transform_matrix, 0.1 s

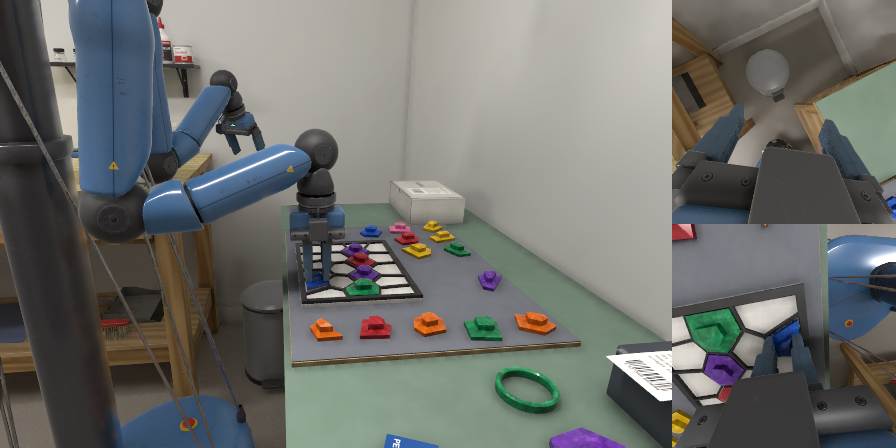R 331 -220 47, 0 1 -100, -96 27 0, 21. L 357 448 177, 33 28 -90, 61 -79 -2, 94. Base. Camera 75 -895 377, 38 87 -31, 92 -40 1
right matrix: -0.270 -0.963 0.005 0.331 -0.963 0.270 0.005 -0.220 -0.006 -0.003 -1.000 0.047; gripper: 0.021
left matrix: 0.720 0.608 0.333 0.357 0.539 -0.794 0.281 0.448 0.436 -0.023 -0.900 0.177; gripper: 0.094
base: 0.000 0.000 0.000

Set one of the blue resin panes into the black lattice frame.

right matrix: -0.270 -0.963 0.004 0.330 -0.963 0.270 0.005 -0.220 -0.006 -0.003 -1.000 0.043; gripper: 0.000
